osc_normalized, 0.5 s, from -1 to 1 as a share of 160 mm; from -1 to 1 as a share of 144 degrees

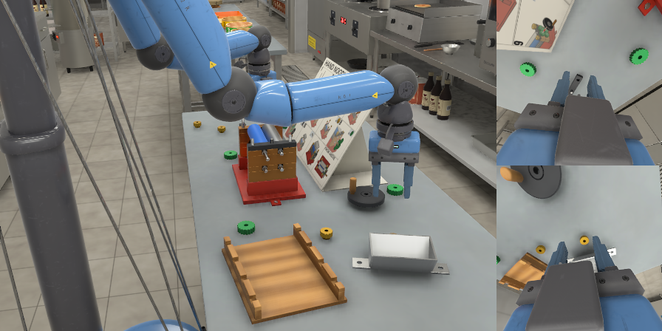R 545 -309 106, 3 -2 -100, 80 -60 4, 50. L 513 296 96, 0 0 -100, -98 -20 0, 36. Base. Camera -60 -1050 600, 33 84 -42, 92 -38 -4

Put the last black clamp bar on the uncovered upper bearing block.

[-0.059, -0.203, -0.209, 0.009, 0.013, 0.058, -0.07, -0.037, 0.500, -0.116, 0.001, 0.001, -0.098, 0.23, 0.000, 0.000, 0.000]
